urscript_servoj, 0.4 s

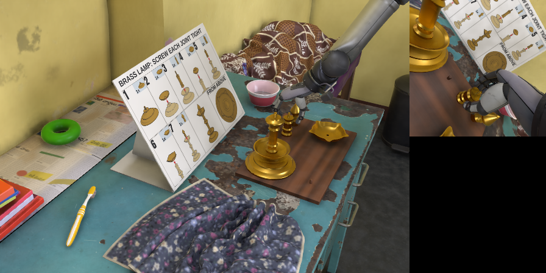R joints 147 73 -16 104 23 23 -77, 411 -440 65, 0 0 -100, 91 -41 0, 40, tips 13 13 104, 18 66 105, 3 66 105, -11 67 102. Torso joints 812. Base. Camera 750 629 734, -8 -83 -55, -100 9 1
servoj([2.5573, 1.2814, -0.2777, 1.8159, 0.4014, 0.4100, -1.3486])
rq_move(128)
set_thumb([0.013, 0.013, 0.104])
set_index([0.018, 0.066, 0.105])
set_middle([0.003, 0.066, 0.105])
set_ring([-0.011, 0.067, 0.102])
set_torso([0.812])
set_base([0.000, 0.000, 0.0000])

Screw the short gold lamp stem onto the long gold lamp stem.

rq_move(167)
set_thumb([0.013, 0.020, 0.104])
set_index([0.017, 0.058, 0.105])
set_middle([0.003, 0.058, 0.105])
set_ring([-0.011, 0.059, 0.102])
set_base([0.000, 0.000, -0.0003])
